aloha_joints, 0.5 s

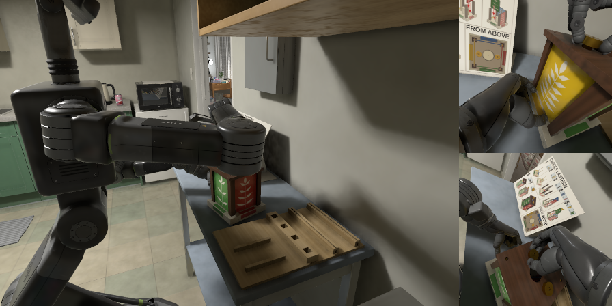R joints 84 29 -86 107 65 -61 34, 451 12 191, 0 -1 -100, 67 75 -1, 18, tips 16 31 124, 24 64 125, 6 64 125, -10 42 60, -22 40 55. L joints 5 21 -25 109 28 -43 56, 448 50 38, 13 -76 -64, -99 -17 -1, 38, tips 17 -10 124, 16 -83 126, 6 -44 73, -10 -40 65, -21 -39 58. Torso joints 330. Base. Camera 94 -794 540, 38 86 -35, 91 -42 -2
[0.091, 0.371, -0.444, 1.897, 0.488, -0.753, 0.972, 0.40, 0.017, -0.010, 0.124, 0.016, -0.083, 0.126, 0.006, -0.044, 0.073, -0.010, -0.040, 0.065, -0.021, -0.039, 0.058, 1.468, 0.511, -1.502, 1.868, 1.133, -1.061, 0.591, 0.19, 0.016, 0.031, 0.124, 0.024, 0.064, 0.125, 0.006, 0.064, 0.125, -0.010, 0.042, 0.060, -0.022, 0.040, 0.055, 0.330, 0.000, 0.000, 0.000]

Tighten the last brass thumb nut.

[0.087, 0.368, -0.447, 1.888, 0.483, -0.751, 0.970, 0.42, 0.015, -0.009, 0.124, 0.015, -0.084, 0.126, 0.006, -0.044, 0.072, -0.010, -0.040, 0.065, -0.021, -0.040, 0.058, 1.454, 0.234, -1.508, 1.836, 0.824, -1.777, 1.741, 0.04, 0.018, 0.039, 0.122, 0.023, 0.059, 0.124, 0.006, 0.060, 0.123, -0.010, 0.043, 0.056, -0.022, 0.042, 0.052, 0.331, 0.000, 0.000, 0.000]
